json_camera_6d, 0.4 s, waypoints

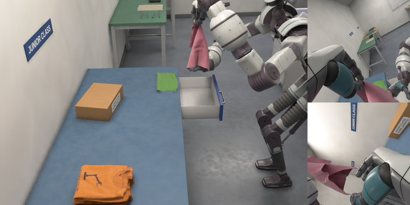R 294 -224 2052, 21 13 -97, -97 15 -19, 46, tips 22 25 153, 30 91 154, 5 91 154. L 234 -426 1796, -5 62 79, 24 77 -59, 0, tips 21 -51 151, 29 -68 154, 6 -65 152. Base. Camera 1892, -4 -86 -51
{"right": {"position": [0.294, -0.224, 2.052], "rotation": [-0.123, -0.979, -0.160, -0.969, 0.153, -0.192], "gripper": 0.046, "thumb": [0.022, 0.025, 0.153], "index": [0.030, 0.091, 0.154], "middle": [0.005, 0.091, 0.154]}, "left": {"position": [0.234, -0.426, 1.796], "rotation": [0.970, -0.155, 0.188, 0.237, 0.773, -0.589], "gripper": 0.000, "thumb": [0.021, -0.051, 0.151], "index": [0.029, -0.068, 0.154], "middle": [0.006, -0.065, 0.152]}, "base": [0.000, 0.000, 0.000]}

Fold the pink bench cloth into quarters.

{"right": {"position": [0.296, -0.221, 2.044], "rotation": [-0.121, -0.981, -0.152, -0.970, 0.149, -0.189], "gripper": 0.046, "thumb": [0.022, 0.024, 0.153], "index": [0.030, 0.091, 0.154], "middle": [0.006, 0.091, 0.154]}, "left": {"position": [0.234, -0.426, 1.796], "rotation": [0.970, -0.154, 0.187, 0.237, 0.773, -0.589], "gripper": 0.000, "thumb": [0.024, -0.070, 0.143], "index": [0.029, -0.053, 0.148], "middle": [0.007, -0.061, 0.150]}, "base": [0.000, 0.000, 0.000]}
